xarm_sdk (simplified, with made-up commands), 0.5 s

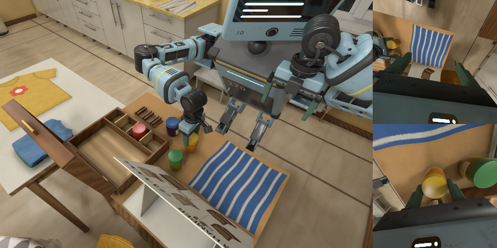R 467 -57 72, 1 -1 -100, 100 1 1, 59. L 380 205 346, 0 0 -100, 0 100 0, 110. Base. Camera 904 248 757, -53 -40 -75, -62 79 2
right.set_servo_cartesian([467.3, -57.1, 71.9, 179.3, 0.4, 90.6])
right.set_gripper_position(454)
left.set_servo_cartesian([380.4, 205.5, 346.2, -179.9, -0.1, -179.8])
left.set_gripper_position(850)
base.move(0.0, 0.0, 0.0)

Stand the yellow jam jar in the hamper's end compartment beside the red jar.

right.set_servo_cartesian([468.7, -58.7, 104.0, 179.4, 0.4, 90.7])
right.set_gripper_position(377)
left.set_servo_cartesian([380.4, 205.5, 346.1, -179.9, -0.1, -179.8])
base.move(-0.2, 0.1, 0.0)
